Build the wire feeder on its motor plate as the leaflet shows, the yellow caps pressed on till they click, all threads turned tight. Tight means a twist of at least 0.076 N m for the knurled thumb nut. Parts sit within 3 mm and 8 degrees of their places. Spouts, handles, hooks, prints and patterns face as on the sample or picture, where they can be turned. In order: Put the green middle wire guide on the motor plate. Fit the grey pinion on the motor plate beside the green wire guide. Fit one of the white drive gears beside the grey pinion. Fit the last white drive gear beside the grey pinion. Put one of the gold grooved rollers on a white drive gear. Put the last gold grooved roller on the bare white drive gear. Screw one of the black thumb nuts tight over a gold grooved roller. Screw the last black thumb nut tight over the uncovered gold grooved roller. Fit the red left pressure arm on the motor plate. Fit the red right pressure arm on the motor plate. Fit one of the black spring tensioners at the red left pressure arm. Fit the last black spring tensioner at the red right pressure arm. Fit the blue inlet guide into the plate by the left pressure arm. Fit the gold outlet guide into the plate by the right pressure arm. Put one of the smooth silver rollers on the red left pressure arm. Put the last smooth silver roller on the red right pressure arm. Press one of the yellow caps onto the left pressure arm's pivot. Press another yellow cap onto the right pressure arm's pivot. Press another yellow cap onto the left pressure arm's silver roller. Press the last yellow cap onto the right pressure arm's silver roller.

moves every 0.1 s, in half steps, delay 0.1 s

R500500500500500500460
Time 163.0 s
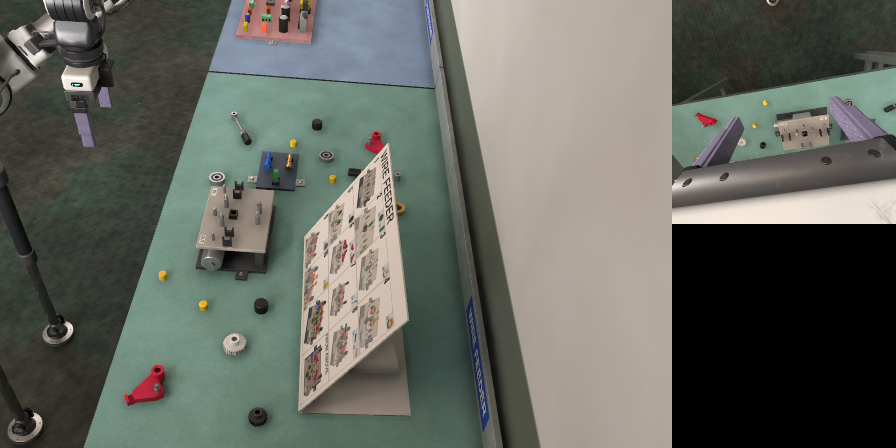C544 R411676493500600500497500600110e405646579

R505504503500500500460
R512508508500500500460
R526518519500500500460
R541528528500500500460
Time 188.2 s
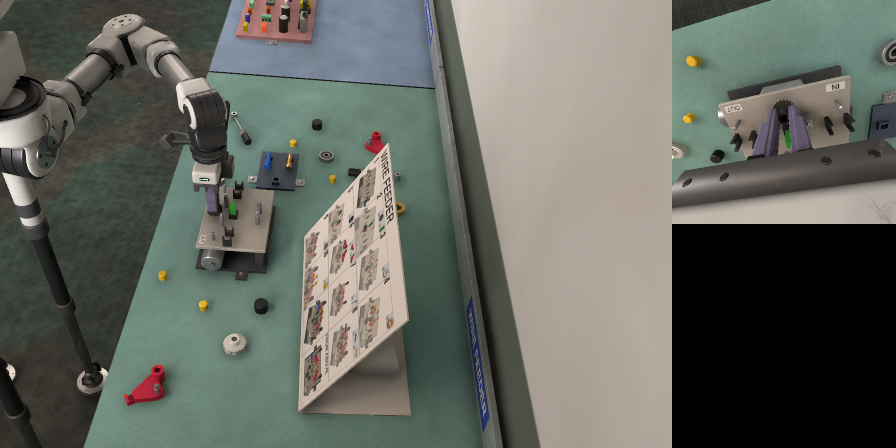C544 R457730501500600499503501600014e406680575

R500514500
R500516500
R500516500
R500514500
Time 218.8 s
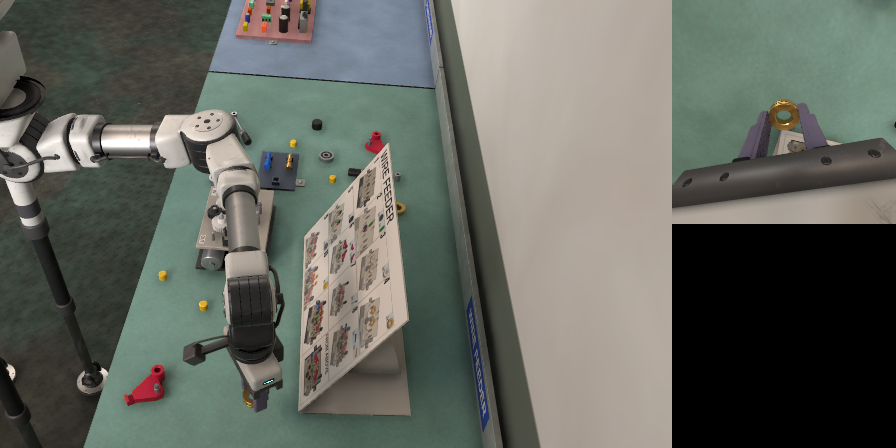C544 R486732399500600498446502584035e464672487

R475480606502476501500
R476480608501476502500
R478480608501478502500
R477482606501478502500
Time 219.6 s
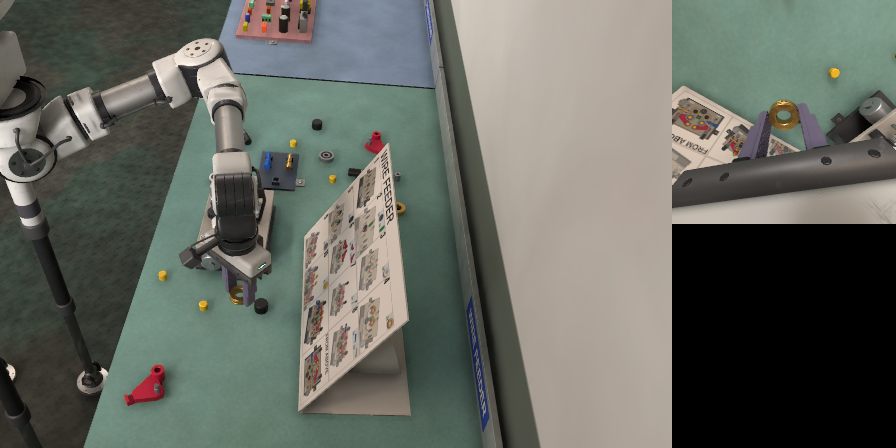C544 R477724441500600499422501563035e454664526

R478484608500476500500
R478488608500476500500
R478492608501478502500
R478496608501478502500
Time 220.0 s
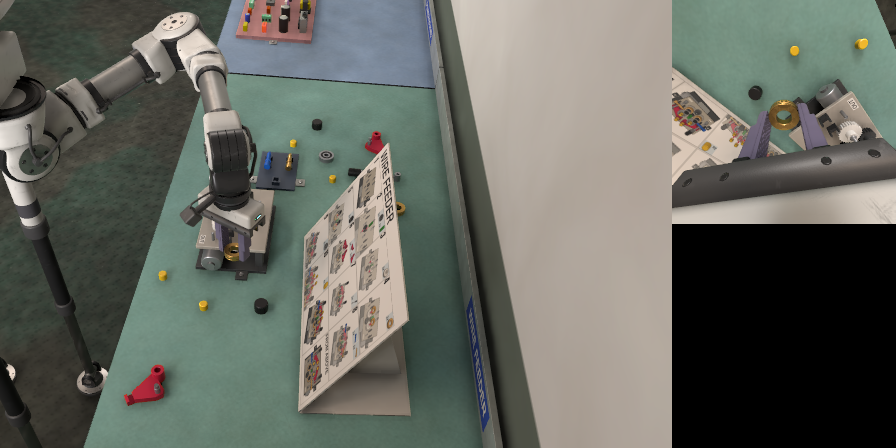C544 R471721467500600498412501547035e437662551

R478498608502476501500
R477498606502476501500
R477498606500478500500
R477498604500478500500
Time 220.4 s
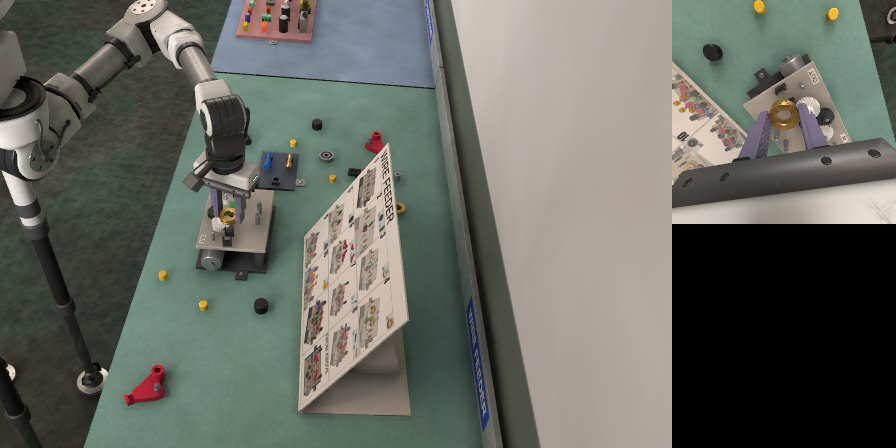C544 R467721487500600499406500533035e423663563

R479500599500480500500
R482512579501486502500
R487524558501492502500
R494530531
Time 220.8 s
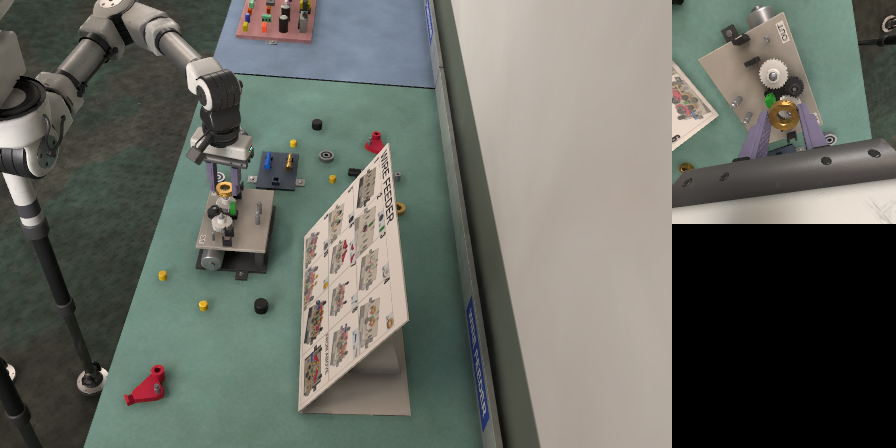C544 R462722506500600498402500521035e404666573

R497526513502498499500
R499516504
R500504500
hold
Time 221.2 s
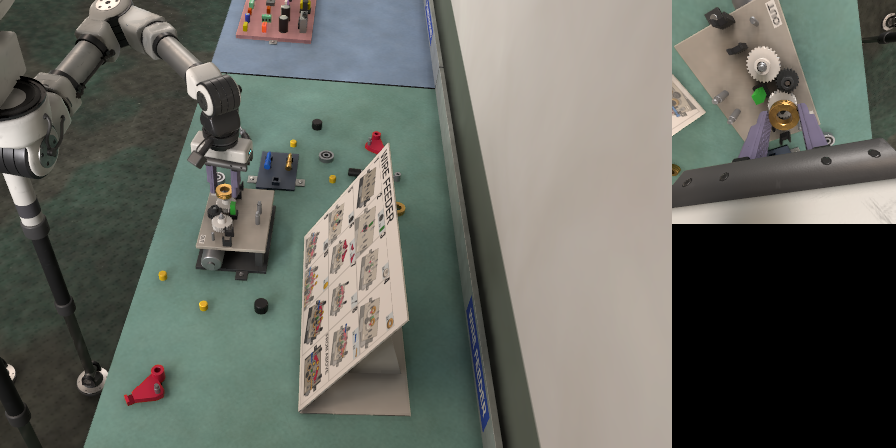C544 R462727508500600499402500520035e401668575

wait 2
R502500499
R504502499
R502504499
R500504500
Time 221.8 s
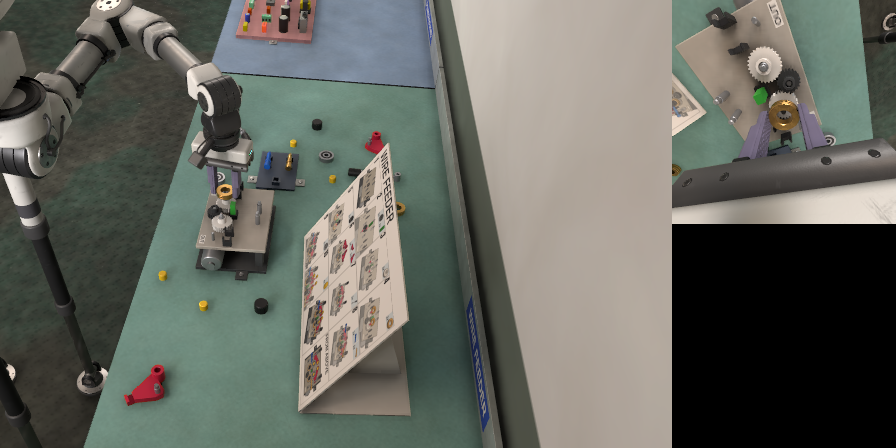C544 R462727508500600499402500520035e401669575

R500506500
R500508500
R500510500
R500510500
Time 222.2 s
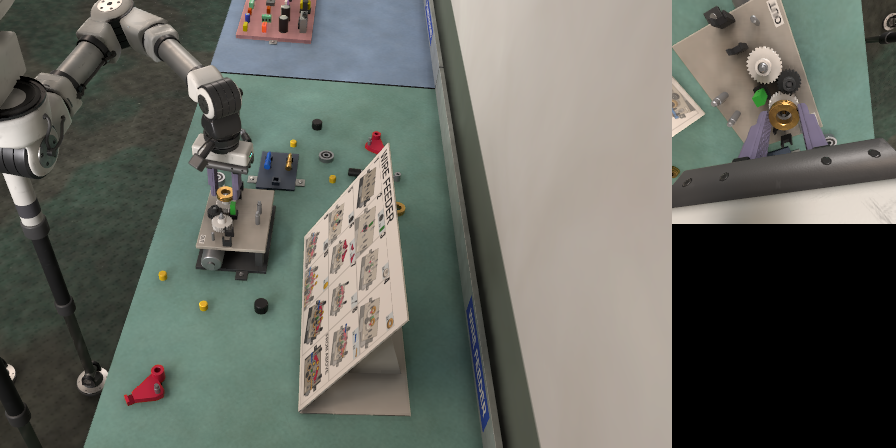C544 R462728508500600499402500520035e401669575

R500510500
R500510500
R500510500
R500510500
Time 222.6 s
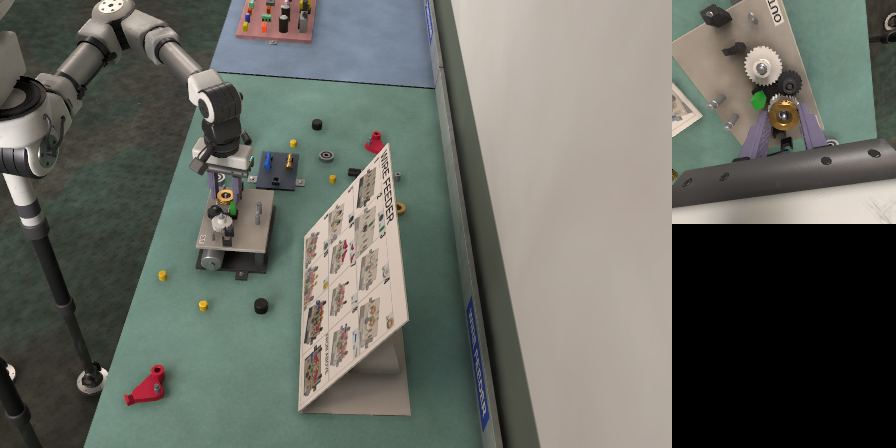C544 R462731508500600499402500520035e402670575

R500510500
R500508500
R500506500
hold
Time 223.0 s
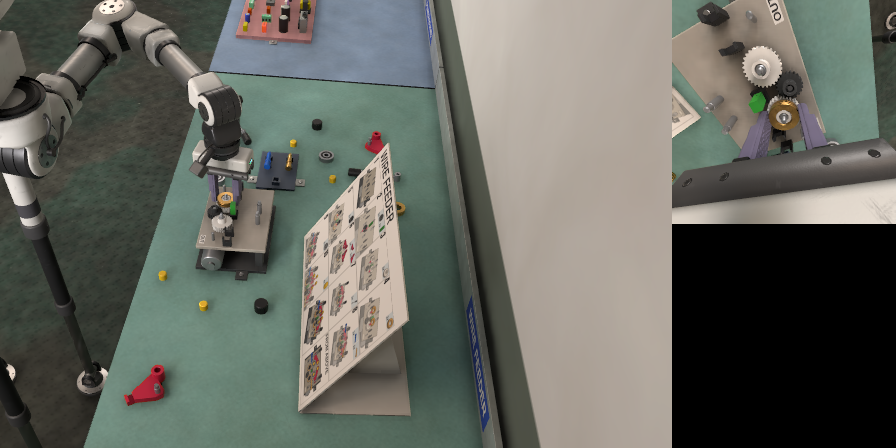C544 R462732508500600499402501520035e402671575

hold
R500500500500500500500
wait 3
R500500500500500500510
R500500500500500500505
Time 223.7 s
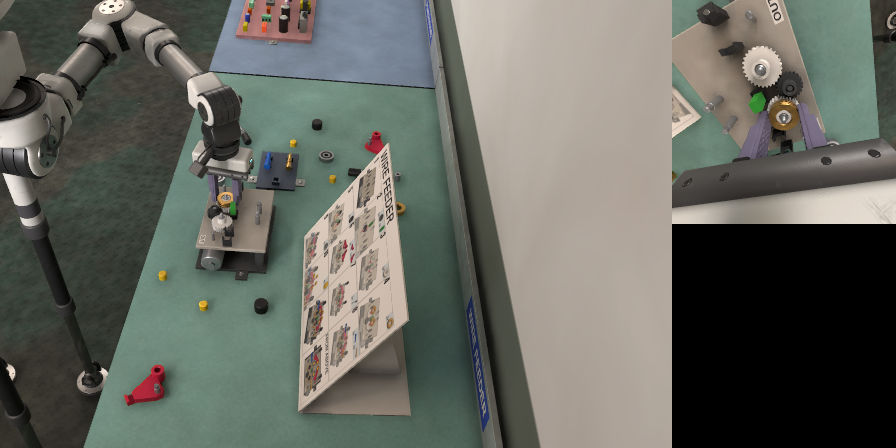C544 R462732508501600500402501520035e402671575

hold
hold
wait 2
R500498500
R500490500501500502500
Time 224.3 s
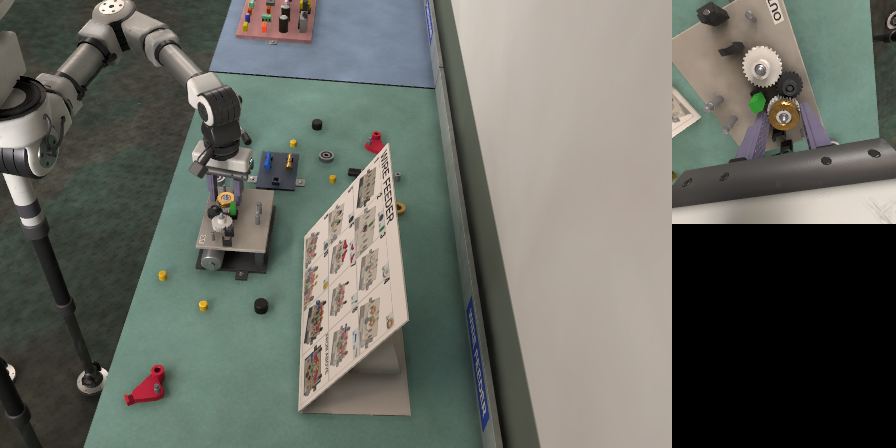C544 R462732508501600500402501520040e402671575

R499478498
R499462498
R505454496498498501500
R515460488498492501500
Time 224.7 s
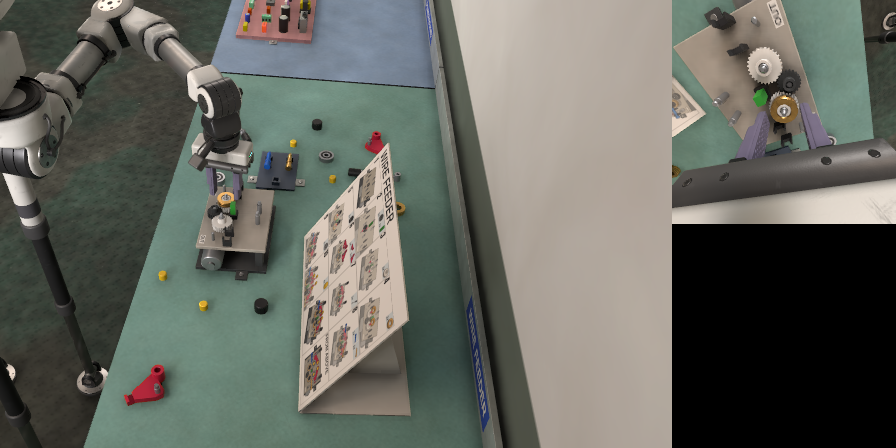C544 R462726508500600500402500520040e402668575

R530472475500486500512
R548482462500478500500
R556488456500474500500
R554494456500474500500
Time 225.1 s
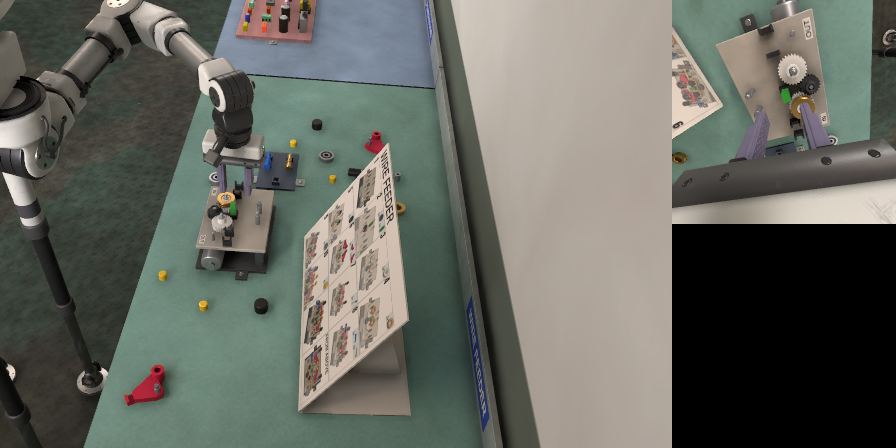C544 R472720501499600499400499505040e412663569

R546496463500480500500
R532496475500488500500
R519498485500494500500
R509500494
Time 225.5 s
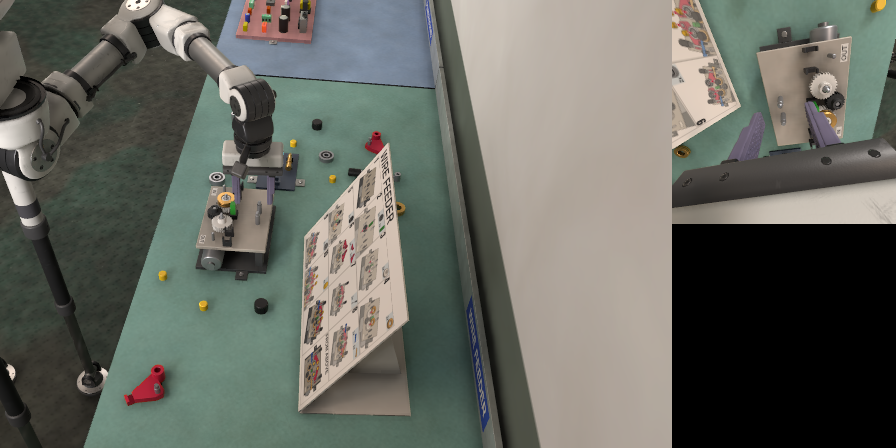C544 R479720495499600499400499494052e421661564

hold
R500500500499500498500
hold
hold
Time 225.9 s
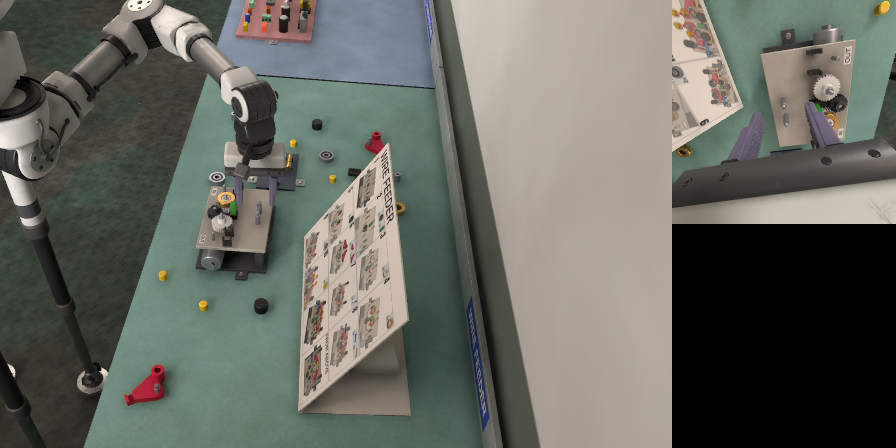C544 R479720495500600499400500494052e421661564

hold
B501504500
B503509500
B504515500
B506520500
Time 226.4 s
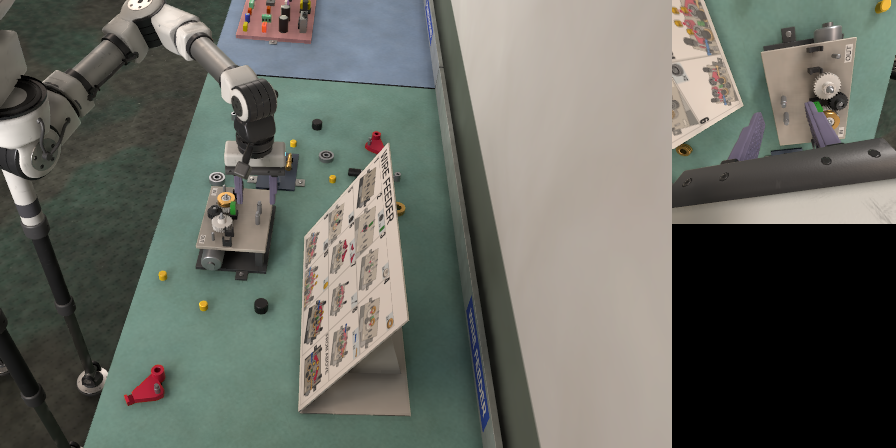C544 R480720496500600499400500494052e421661565

B507524500
B509528500
B510532499
B511536499
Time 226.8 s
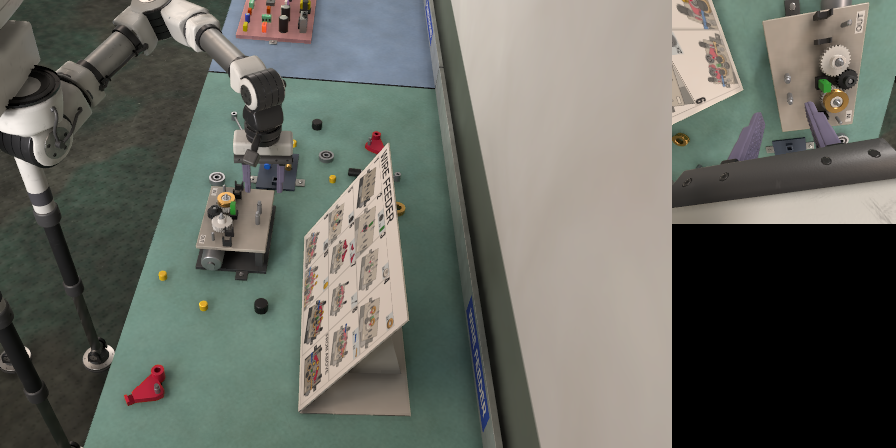C544 R483720506500600499400500494052e425661575

B511539500
B512541500
B513543500
B513544499
